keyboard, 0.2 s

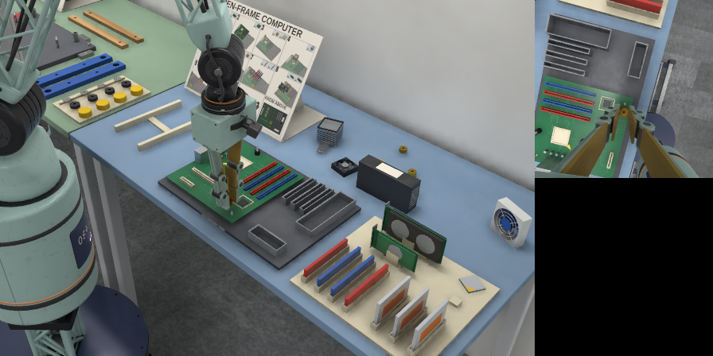R -84 892 1092, 0 100 0, -62 0 -78, 19. Base. Camera 1744, 0 61 79, 100 -1 0

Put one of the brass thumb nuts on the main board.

> d3 f2 s3 x19
